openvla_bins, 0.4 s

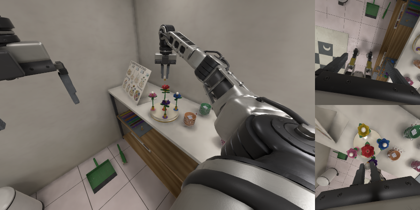R 43 -168 613, 0 82 57, 99 7 -9, 17. L -247 8 224, 0 82 57, 71 -41 58, 110. Base. Head -45 35. Camera 505, 0 -82 -57

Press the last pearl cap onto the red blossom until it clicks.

133 138 141 127 133 132 1 128 128 128 128 128 128 255 128 128 128 128 128
